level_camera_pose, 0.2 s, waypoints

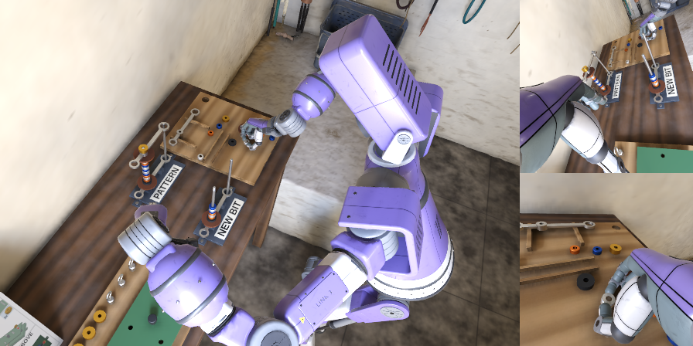R 102 1140 1008, -33 93 -17, -47 0 88, 6, tips 18 31 106, 18 61 108, 7 43 70, -10 40 62. L -107 890 484, 0 100 0, 15 0 -99, 96, tips 15 12 123, 21 -106 124, 4 -106 125, -13 -107 122. Base. Camera 1156, 10 78 61, 99 -13 0
R525785502467593483453500588006t500500500i500500500m500500500r500500500 L473723371500600500515500401096t500500500i500500500m500500500r500500500 B500500500

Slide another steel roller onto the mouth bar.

R524778499468593481450500586004t499501499i501496498m500500498r500501499 L473722371
